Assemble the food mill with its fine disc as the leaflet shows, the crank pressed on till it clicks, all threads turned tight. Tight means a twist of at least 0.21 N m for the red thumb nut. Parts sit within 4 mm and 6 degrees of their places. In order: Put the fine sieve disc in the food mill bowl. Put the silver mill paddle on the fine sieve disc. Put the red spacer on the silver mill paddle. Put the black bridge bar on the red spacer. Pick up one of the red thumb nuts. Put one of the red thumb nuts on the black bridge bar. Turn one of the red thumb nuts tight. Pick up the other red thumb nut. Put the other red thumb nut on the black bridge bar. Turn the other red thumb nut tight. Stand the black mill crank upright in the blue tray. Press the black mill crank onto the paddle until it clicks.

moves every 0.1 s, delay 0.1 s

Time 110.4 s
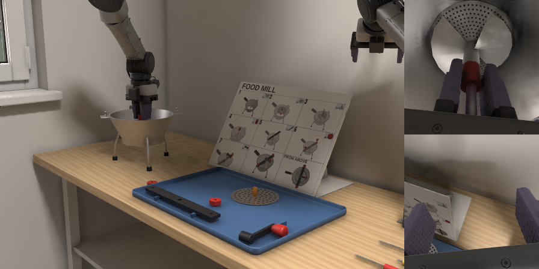C514 R611525548528570566592500462094e623535452 L451580629500600499585500447028e440480568

hold
hold
hold
L500488500
L500475500500500500540
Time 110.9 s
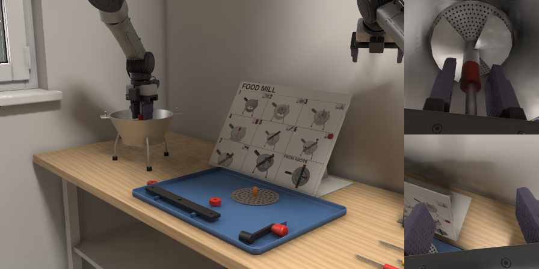C514 R611525548528570566592500462094e623535452 L451579629500600499585500447036e440480568

L498467501500500500540
L500466499500501500540
L503466491500510500540e480474493
L505470482500519500536
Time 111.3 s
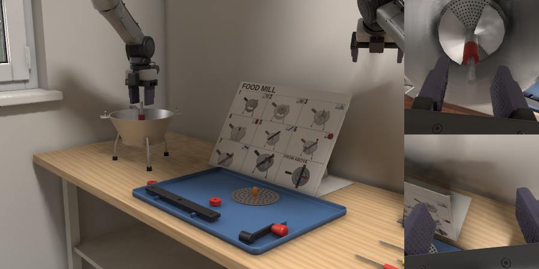C514 R611525548528570566592500462094e623535452 L451565629500600500583500445055e433472566

L510484468500524500500
L514500455499525500500
L516511449499525500500
L516515449499525499500
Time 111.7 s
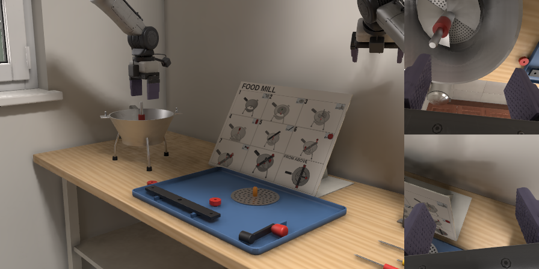C514 R611525548528570566592500462094e623535452 L455561613499600500560500420086e423463560

L516518451500524499500
L515520451500524500500
L516521452500524500500
L515522453499524500500
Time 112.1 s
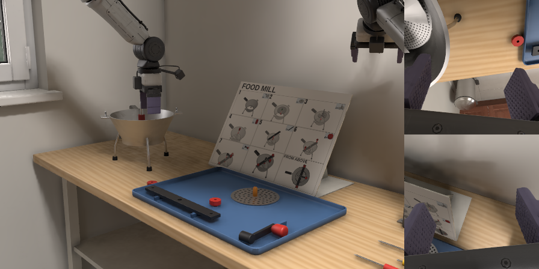C514 R611525548528570566592500462094e623535452 L462568593499600500527500404086e419463555

L515523453499524500500
L515523453500524499500
L515522453500524499500
L515523453500524500500e508516503
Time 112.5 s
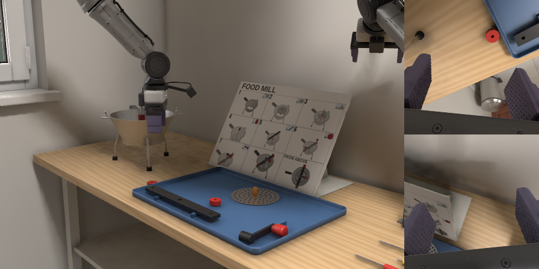C514 R611524548528570566592500462094e623535452 L468578573500600500492500400086e420468554

L515523453500524500500
L515523454500524500500
L514523453499524500500
L515523453500524500500
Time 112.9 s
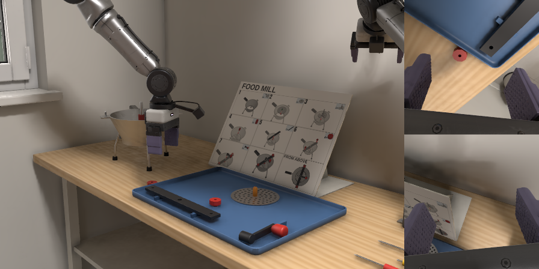C514 R611525548528570566592500462094e623535452 L475588553500600500457500410086e424476555

L514522455500523500500
L513520458500521500500
L510516468500516500500
L507511478500512500500
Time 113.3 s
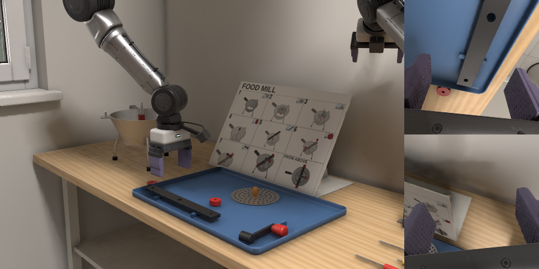C514 R611525548528570566592500462094e623535452 L481597534500600500430500428086e429488553

L503505489
hold
L500500500500500500500
hold
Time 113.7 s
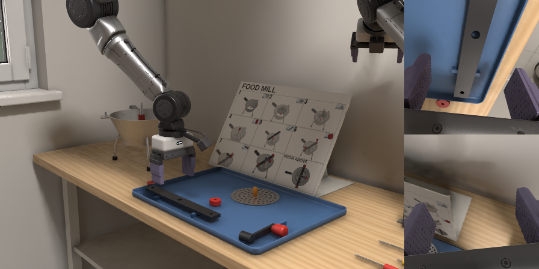C514 R611525548528570566592500462094e623535452 L482599530500600500425500434086e432492552

L501502499500500500460
L505509494500500500460
L509518489500501500460
L510524488
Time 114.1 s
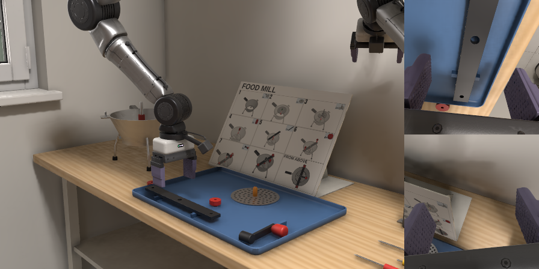C514 R611525548528570566592500462094e623535452 L483601528500600500425500434086e433494552

L507525491500500500460
L504523495500500500466
L501521498
L500513500
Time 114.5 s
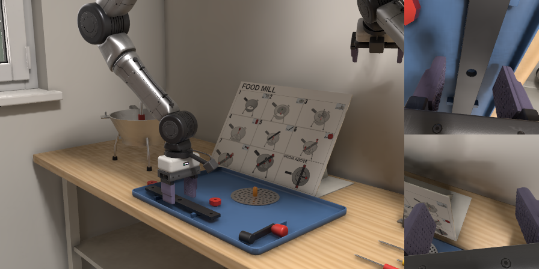C514 R611525548528570566592500462094e623535452 L486612525500600500424500435052e439502550

hold
hold
L500499501500500500460
hold
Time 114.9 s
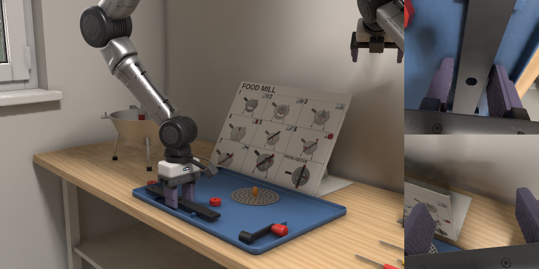C514 R611524548528570566592500462094e623535452 L486614525500600500424500435037e440504549

L500500500
hold
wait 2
L500490500e498494505
L500479500
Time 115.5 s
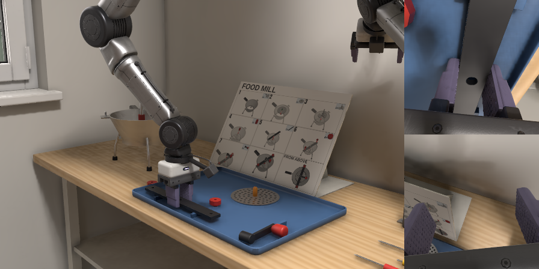C514 R611525548528570566592500462094e623535452 L486614525500600500424500435030e440504549

L499469503500496500500
L497465507500491500500
L492465521500488500500
L488467534500487500500
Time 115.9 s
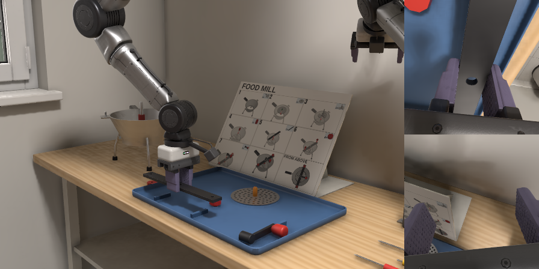C514 R611525548528570566592500462094e623535452 L485602526500600500428500430030e435497551

L486469542500487500500
L486470542500486500500
L485470542500486500500
L485470542500486500500
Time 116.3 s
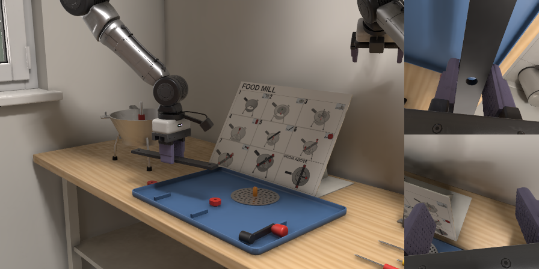C514 R611525548528570566592500462094e623535452 L480589542500600500444500417030e426482553

L485471543500486500500
L486471543500487500500
L485473544500487500500
L484475545500486500500
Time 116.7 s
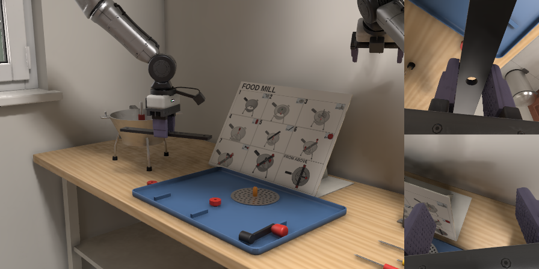C514 R611525548528570566592500462094e623535452 L474576560500600500462500408030e420469553

L484477546500486500500
L484479546500486500500
L484482547500486500500
L483484548500487500500
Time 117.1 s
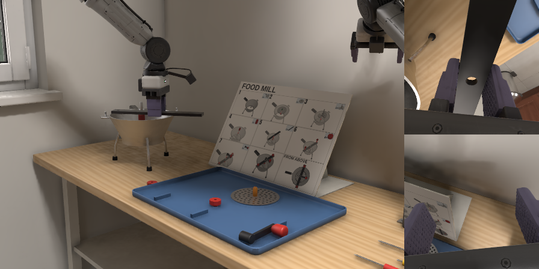C514 R611525548528570566592500462094e623535452 L467566580500600500481500402030e417461552

L483488549500487501500
L483492551501486501500e510500514
L483495551501486500500
L482497551500486500500
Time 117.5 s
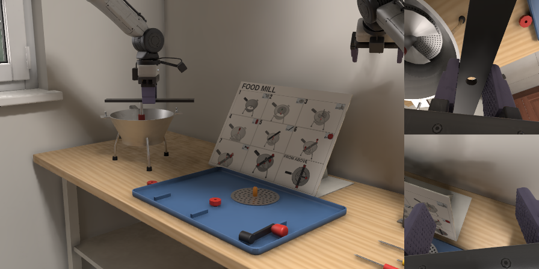C514 R611525548528570566592500462094e623535452 L460561600500600500501500400030e419460555

L482499549500487500500
L484500547501487500500
L487503537501489501500
L491506525500492501500
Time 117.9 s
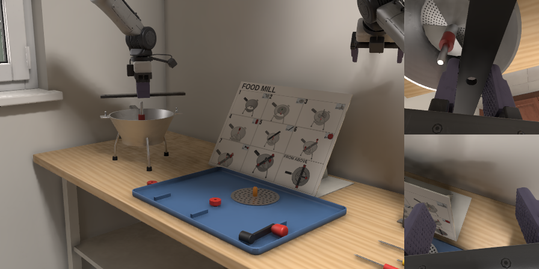C514 R611524548528570566592500462094e623535452 L452560621501600500521500402030e426464563

L496505512500496501500
hold
hold
L500500500
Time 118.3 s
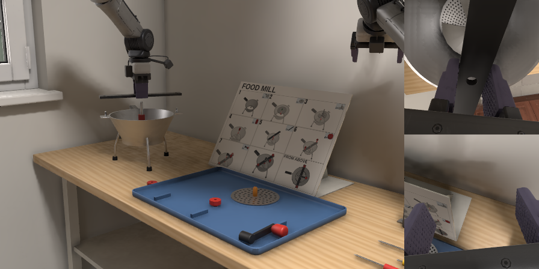C514 R611524548528570566592500462094e623535452 L450562628500600500529500404030e430467566

hold
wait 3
L500505500
L500509500
L500510500500500499500
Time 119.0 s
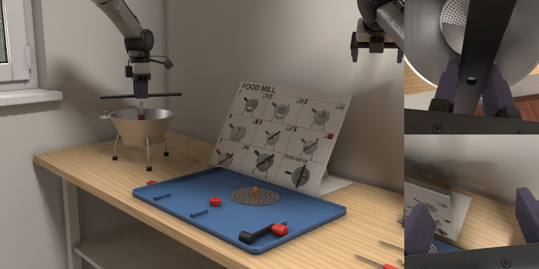C514 R611525548528570566592500462094e623535452 L450562628500600500528500404030e430467566

L500509500
L499509500
L500509500
hold
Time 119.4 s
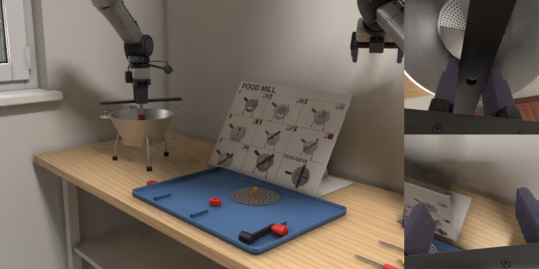C514 R611525548528570566592500462094e623535452 L450567628501600500528500404030e432470567

hold
hold
L501505500
L502510499
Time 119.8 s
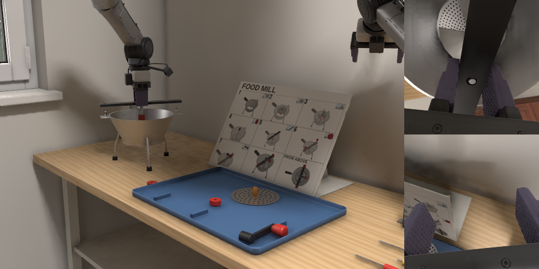C514 R611525548528570566592500462094e623535452 L450568628500600500529500404030e433471567

L502512499
L500509500
L500508500
L500508500
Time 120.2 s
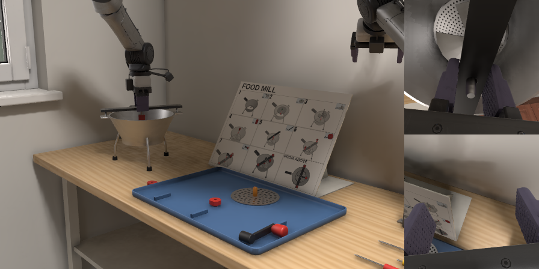C514 R611525548528570566592500462094e623535452 L451573628500600500528500404030e435474567

L500509501
L500508501
L500505500
hold
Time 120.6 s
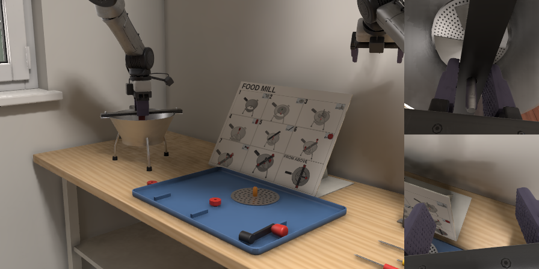C514 R611525548528570566592500462094e623535452 L451576628500600500529500404030e437476568

hold
hold
L500501500500500500514
hold
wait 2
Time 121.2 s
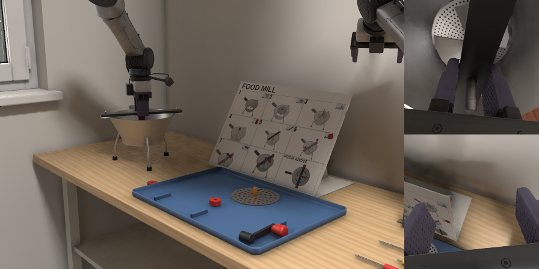C514 R611525548528570566592500462094e623535452 L450576628500600500529500404034e437476568

hold
L500499500
hold
hold
hold
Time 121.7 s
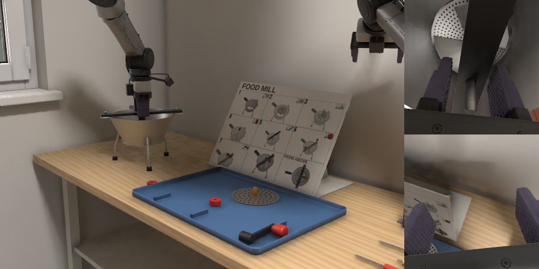C514 R611525548528570566592500462094e623535452 L451576628500600500529500404044e437476568

L500488500
L500474500500501500540e487480498
L500464498500506500540e482473495
L501463492500511500540
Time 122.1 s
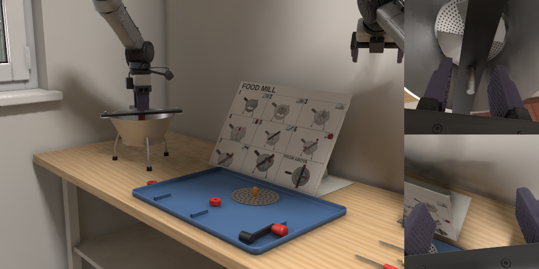C514 R611525548528570566592500462094e623535452 L450569628500600500527500404044e434473567

L505475475500516500539
L508490458500518500500
L510503449499519500500
L510510447499519500500
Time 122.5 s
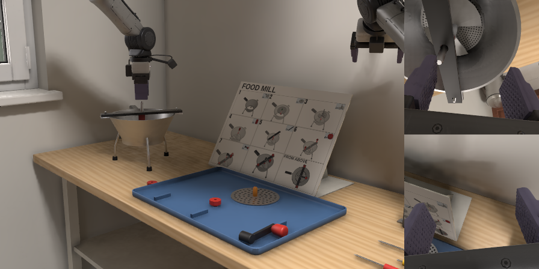C514 R611525548528570566592500462094e623535452 L453561616500600501504501400079e424463561

L511516447500519500500
L511520448500519500500
L510523450499519499500
L509525451499518500500
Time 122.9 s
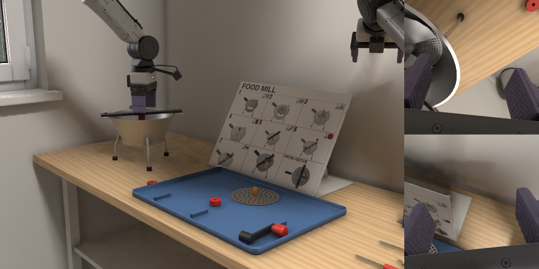C514 R611525548528570566592500462094e623535452 L457567594500600501476501403086e418461554

L509528453500518500500
L510531455500519500500
L509534458499519500500e509518505
L507537464499519500500
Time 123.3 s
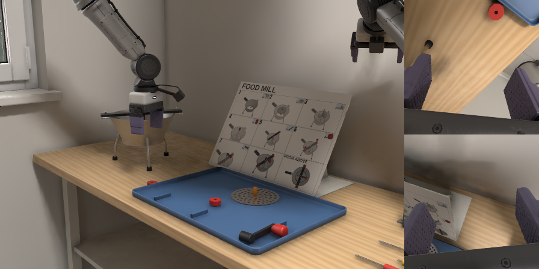C514 R611525548528570566592500462094e623535452 L461580574500600500450500413086e418466553

L505542477500518500500
L502547487500517500500
L501541496500514500500
L500529500500511500500
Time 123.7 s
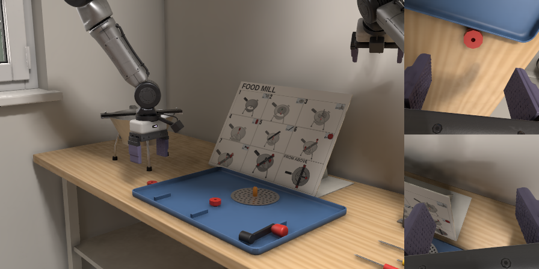C514 R611525548528570566592500462094e623535452 L463598565500600500429500429086e425478556

L499515501500506500500
hold
hold
hold
L502509499500500500461
